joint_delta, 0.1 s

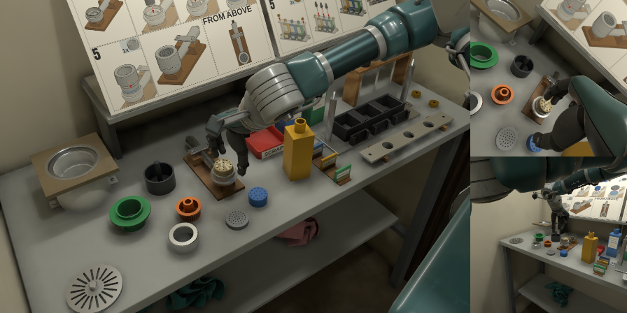R joints 108 53 -116 122 -125 69 -92, 522 -158 139, 0 1 -100, 98 -18 0, 58, tips 15 10 125, 24 83 126, 6 84 126, -10 40 66, -22 40 59. Torso joints 708. Camera 84 276 680, 53 -54 -66, -73 -68 -3

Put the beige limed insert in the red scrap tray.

R491474509418523522517501t500500500i500500500m500500500r500500500l500500500
